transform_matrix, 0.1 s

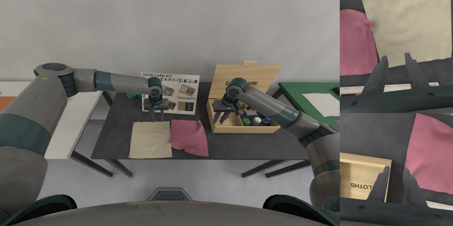R 537 -290 166, 0 0 -100, 0 100 0, 30. L 562 71 151, 0 0 -100, 0 100 0, 38. Base. Head 0 52. Camera 131 -1 770, 61 0 -79, 0 -100 0
right matrix: -1.000 0.002 0.000 0.537 0.002 1.000 -0.002 -0.290 0.000 -0.002 -1.000 0.166; gripper: 0.030
left matrix: -1.000 0.002 -0.001 0.562 0.002 1.000 0.003 0.071 0.001 0.003 -1.000 0.151; gripper: 0.038
base: 0.000 0.000 0.000
head: 0.000 0.906

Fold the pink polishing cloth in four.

right matrix: -1.000 0.019 -0.001 0.558 0.019 1.000 -0.001 -0.274 0.001 -0.001 -1.000 0.154; gripper: 0.033
left matrix: -1.000 0.028 -0.002 0.581 0.028 1.000 0.004 0.046 0.002 0.004 -1.000 0.133; gripper: 0.041
